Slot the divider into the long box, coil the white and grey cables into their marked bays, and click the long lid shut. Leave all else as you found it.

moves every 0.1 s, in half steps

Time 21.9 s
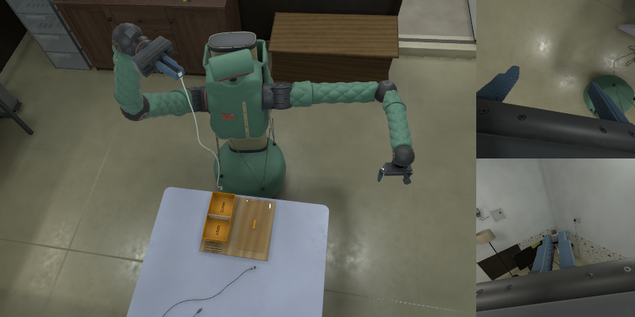C559 R438684430575502434434500425011e356798499 L634927463500600500400500503110e644907584

R493450564497494495500
R493466546499496498500
R497478530
R496488516
hold
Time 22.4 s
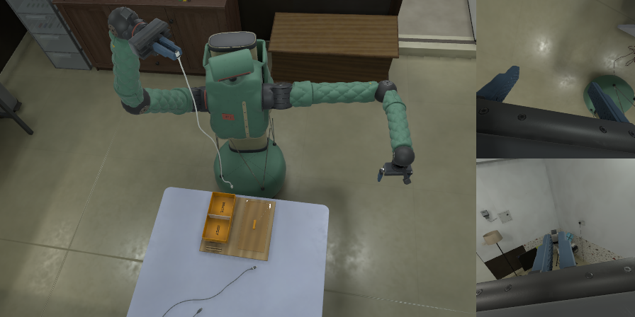C559 R437677438576500436436500424011e358793504 L634927463500600500400500503110e644906584

hold
hold
R497498503
hold
R497500505
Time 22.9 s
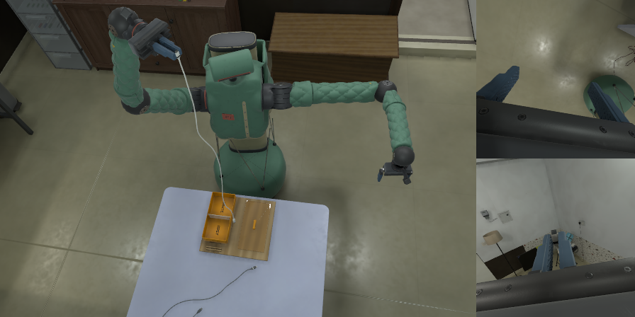C559 R437677438576500436436500424011e358793504 L634927463500600500400500503110e644907584

hold
hold
hold
hold
hold
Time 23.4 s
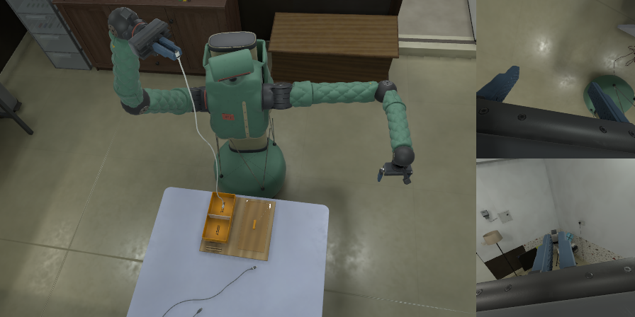C559 R437678439576500436436500424011e357794504 L634927463500600500400500503110e644907584

hold
hold
hold
hold
hold
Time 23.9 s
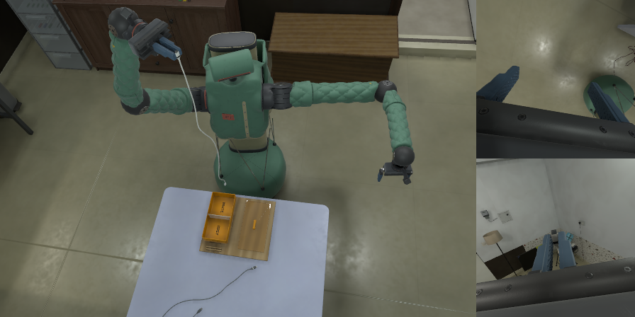C559 R437678439576500436436500424011e357794504 L634927463500600500400500503110e644907584

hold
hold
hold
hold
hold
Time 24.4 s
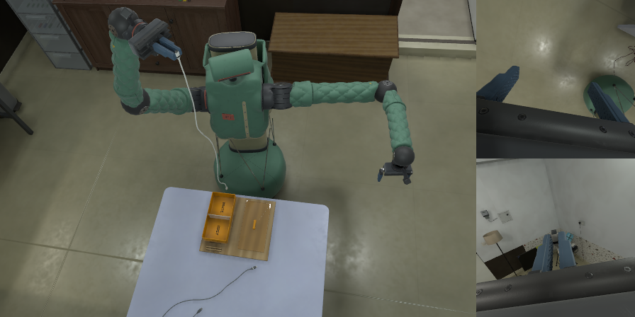C559 R437678439576500436436500424011e357794504 L634927463500600500400500503110e644907584

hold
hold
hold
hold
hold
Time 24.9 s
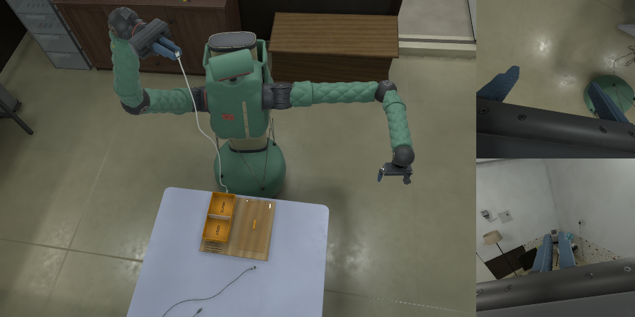C559 R437678439576500436436500424011e357794504 L634927463500600500400500503110e644907584

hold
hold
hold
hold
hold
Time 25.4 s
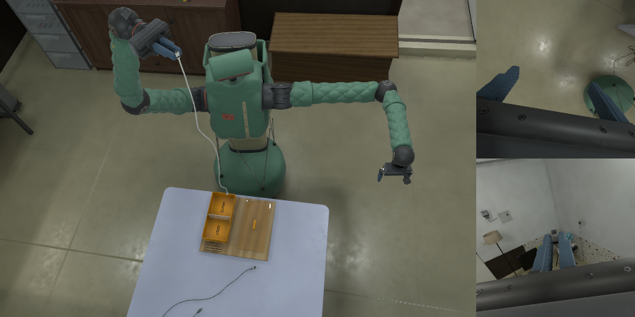C559 R437678439576500436436500424011e357794504 L634927463500600500400500503110e644907584

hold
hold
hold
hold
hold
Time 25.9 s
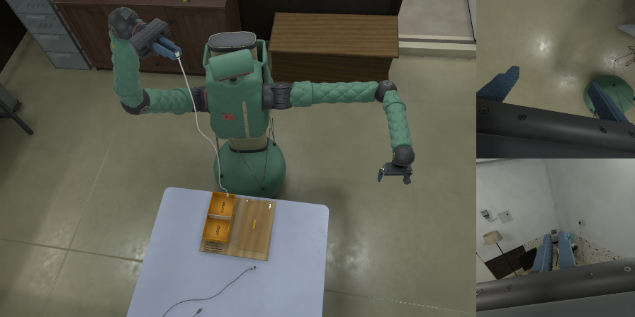C559 R437678439576500436436500424011e357794504 L634927463500600500400500503110e644907584

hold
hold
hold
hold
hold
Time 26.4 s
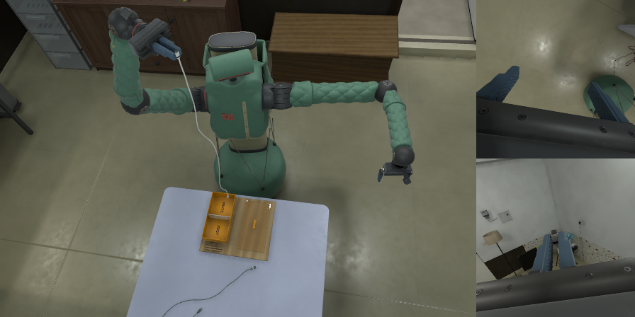C559 R437678439576500436436500424011e357794504 L634927463500600500400500503110e644907584

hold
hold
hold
L498496501
hold
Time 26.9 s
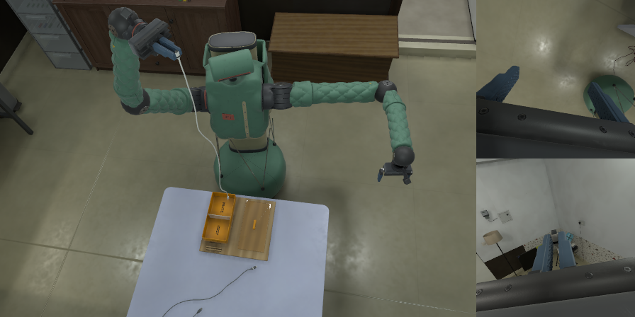C559 R437678439576500436436500424011e357794504 L634927463500600500400500503110e644906584

L496498499498498500500
L496498499
L494498499498498501500
L495498497496498501500
L495500497496496501500
